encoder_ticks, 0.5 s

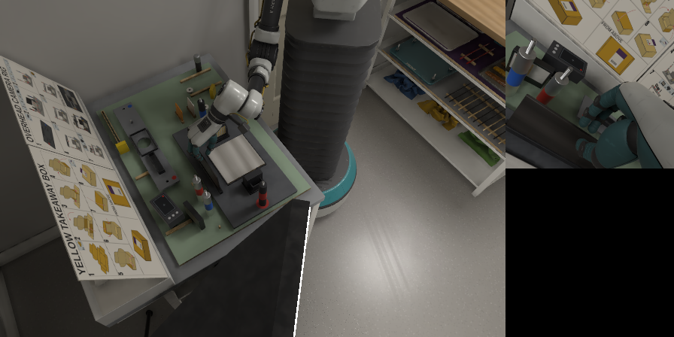R joints 17 7 91 -25 -80 46, 511 -366 947, 4 -9 -100, 65 -75 9, 14, tips 15 32 124, 23 61 126, 7 61 125, -10 40 66, -22 38 59. Torso joints 448. Base. Camera 1155 -107 1948, -52 -8 -85, -14 99 -1
2243,2129,3085,1764,1138,2574,14,15,32,124,23,61,126,7,61,125,-10,40,66,-22,38,59,448,0,0,2048

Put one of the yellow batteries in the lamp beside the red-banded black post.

2219,2243,3185,1865,1054,2581,14,15,32,124,23,61,126,7,61,125,-10,40,65,-21,39,59,448,0,0,2048
